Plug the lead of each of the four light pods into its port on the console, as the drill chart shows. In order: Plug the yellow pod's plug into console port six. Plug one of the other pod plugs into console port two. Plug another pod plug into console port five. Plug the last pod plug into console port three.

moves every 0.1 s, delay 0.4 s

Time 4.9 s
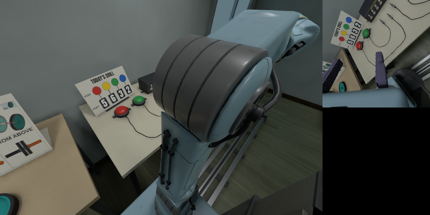C541 R554547370457559568588544516072e514519282

hold
B500497498
B500488493
B500475485
B500463478
B501454473
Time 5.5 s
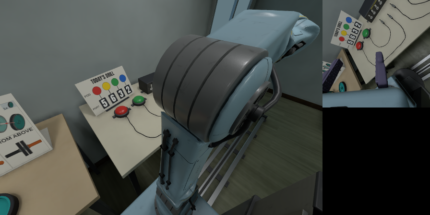C541 R554547370457559568588544517072e514519282

B502446468
B504441465
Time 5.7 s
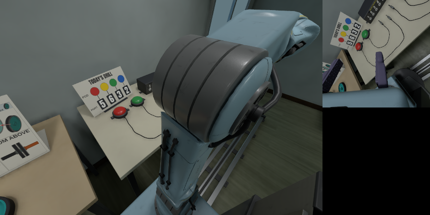C541 R554547370457559568588544516072e513519282

B506437463
B507438463
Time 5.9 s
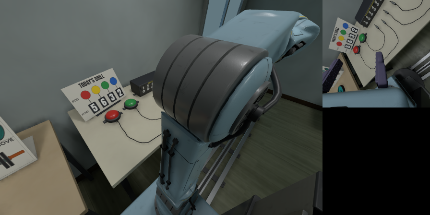C541 R554547370457559568588544516072e512519281

B508441464
B509447467
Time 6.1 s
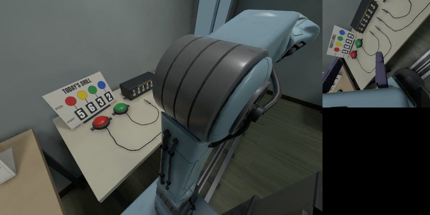C541 R554547370457559568588544516072e511519280

B510454472
B509462476
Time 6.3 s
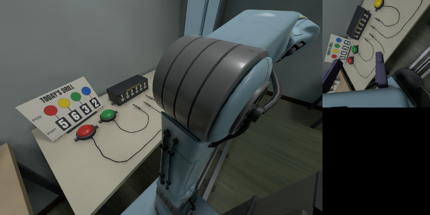C541 R554547370457559568588545516072e511519280

B506473483
B504485490
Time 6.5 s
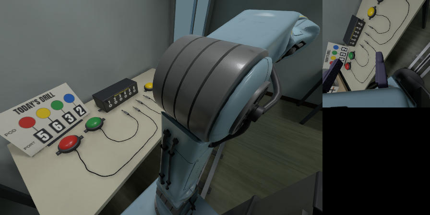C541 R554547370457559568588545516072e512519280

hold
hold
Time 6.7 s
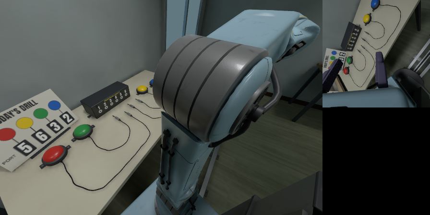C541 R554547370457559568588545517072e512519280

hold
hold
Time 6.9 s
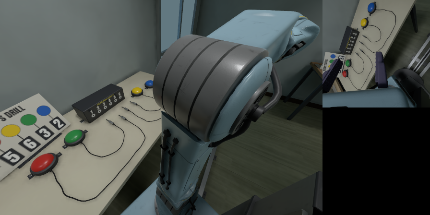C541 R554547370457559568588545517072e513519282

hold
R493505504500498499500
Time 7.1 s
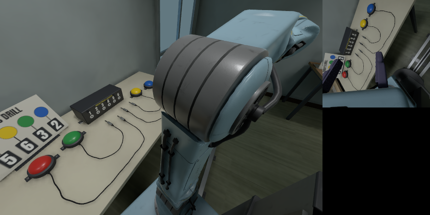C541 R554547370457559568588545516072e514519283

R484511509501496498495
R473518515501493496500
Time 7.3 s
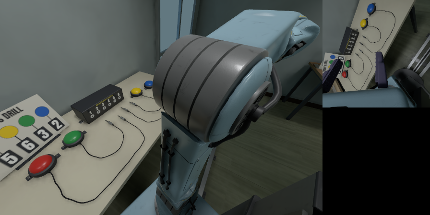C541 R554547370457559568588544516072e514519282

R465523519501491494494
R461526522502490494500
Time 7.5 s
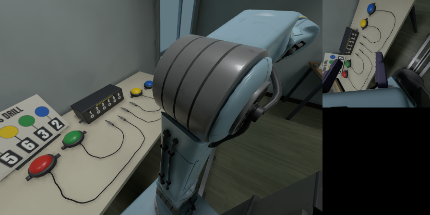C541 R554547370457559568588544517072e514519283

R459527522502489494496
R459527522501489494500
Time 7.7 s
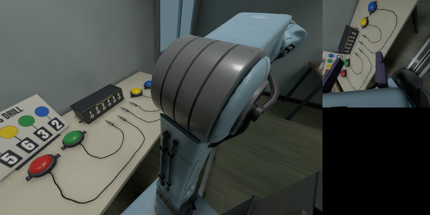C541 R550550372456560567588542521067e513519282

R459528522501489494496
R459528522502489494500
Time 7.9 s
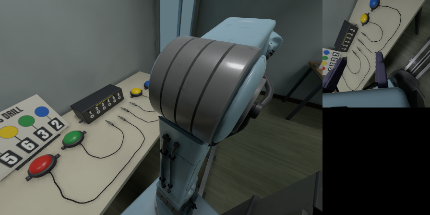C541 R541556377454561564588538528063e512519282

R459528522502489494496
R458528523502489493500
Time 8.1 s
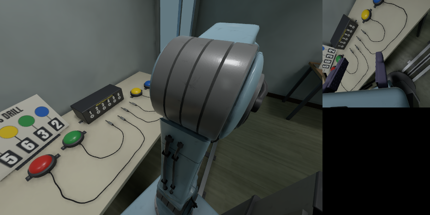C541 R532562382451563561587534535059e512519283

R459528523502490494496
R459528522502489494500
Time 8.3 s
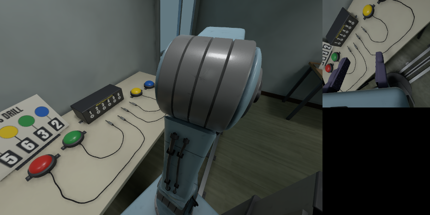C541 R523568387449565557586529543055e514519285

R460528523501489494497
R460527523501490494500
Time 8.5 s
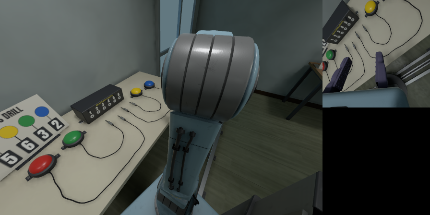C541 R514574392448566554583524550051e515519289

R459528523502489494496
R459527522502489494500e506510538
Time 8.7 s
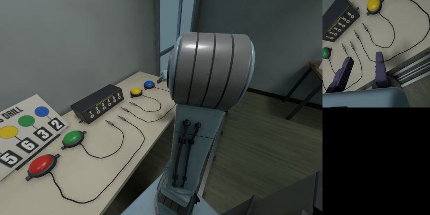C541 R505581397447568550580520557047e517519294

R460528523502490494496
R461528523502490494500
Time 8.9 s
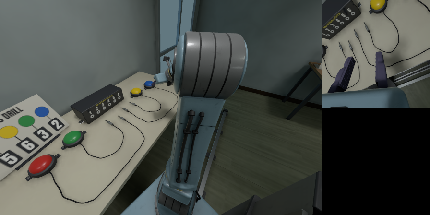C541 R496587402446570546575515564044e518520300

R460529522502489494500
R464532521501491495497
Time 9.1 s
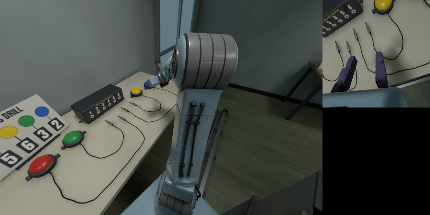C541 R487593406446572543570511570040e519522308

R468535519501493495500
R474537516501495497500
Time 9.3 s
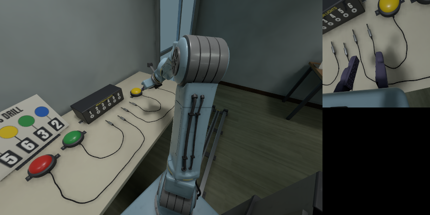C541 R478599411446574540565507576035e520525317

R481535512501497498500
R489528509
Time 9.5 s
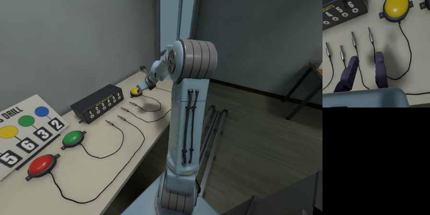C541 R470606416446576536559503581033e519528326

R493519505
R498510502
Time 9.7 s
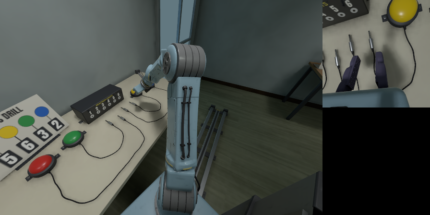C541 R463614420447578534555501584032e516532335

R499505501
Re504502503
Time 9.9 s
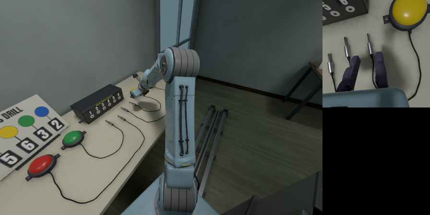C541 R459621422448578533553500585032e514536341

R500501500
hold
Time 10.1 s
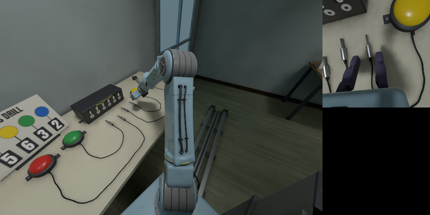C541 R458625423448578533553500585032e513539344

hold
R498507498500500500495
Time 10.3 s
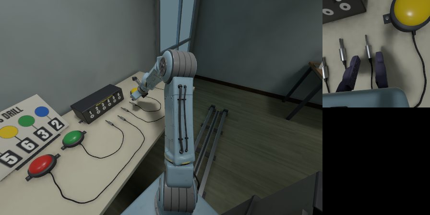C541 R458625423448578533553500585032e514539345

R495515496500500500491
R493521495
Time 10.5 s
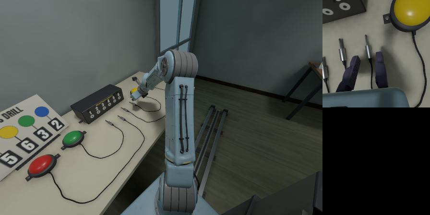C541 R458626423448578533553500585032e514540346

R492523495
R493520497
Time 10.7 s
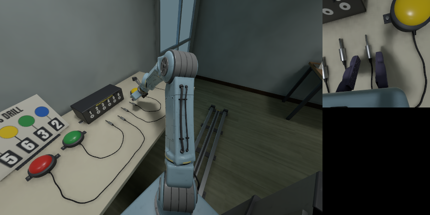C541 R458626423448578533553500585032e514540346

R496515499
R498508500
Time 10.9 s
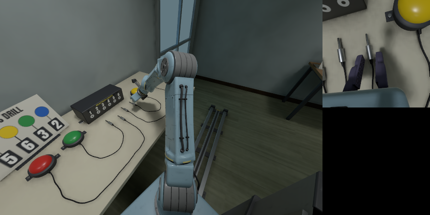C541 R456630422448578533553500585023e515541347

R499503500
hold
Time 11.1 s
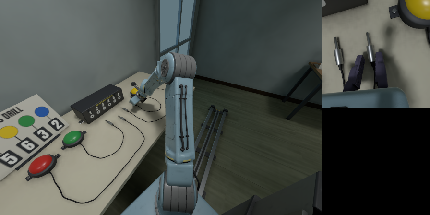C541 R455635421448578533553500585023e515543350

R500500500500500500476
hold
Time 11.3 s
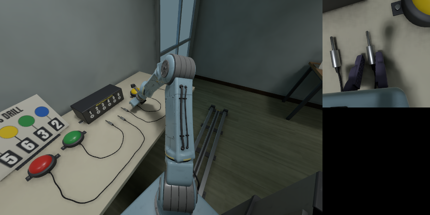C541 R454638421448578533553500585023e515545352

hold
hold
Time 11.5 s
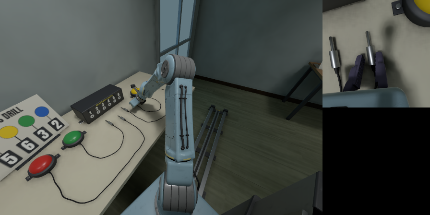C541 R454638421448578533553500585023e515545352

hold
hold
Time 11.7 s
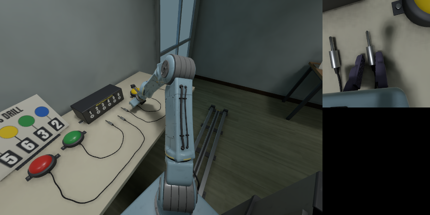C541 R454638421448578533553500585020e515545352

hold
hold
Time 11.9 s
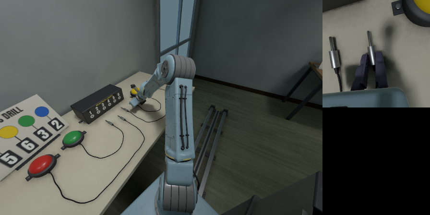C541 R454638421448578533553500585013e515545352

R499493500
R497485500
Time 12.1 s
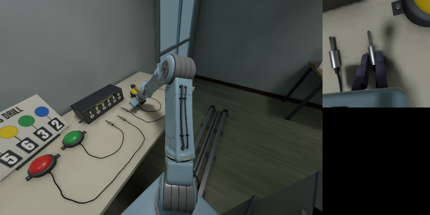C541 R454638421448578533553500585013e515545352

R488480498
R479480496500499500500
R473487495
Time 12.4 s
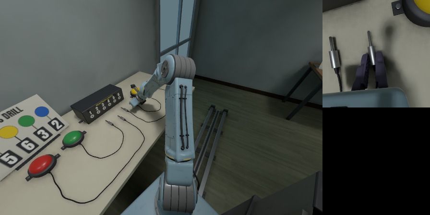C541 R454638421448578533553500585013e515545352

R474496498500499500500
R480501501
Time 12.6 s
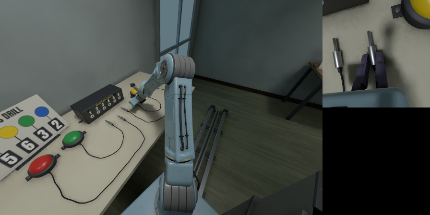C541 R453635421448578533553500585013e514543350

R488501503
R494501502
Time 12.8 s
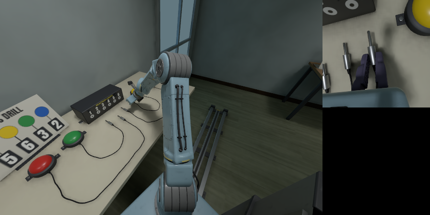C541 R449630420447578533553500585013e510541348

R497500502
hold
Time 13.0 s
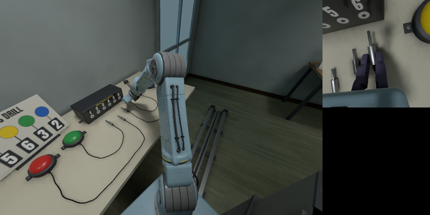C541 R443629420447578533552500585013e505541347

R500500500
hold
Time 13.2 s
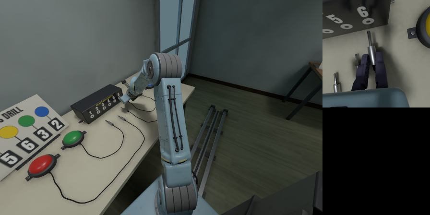C541 R440630420447578532552500585013e503542348

hold
hold
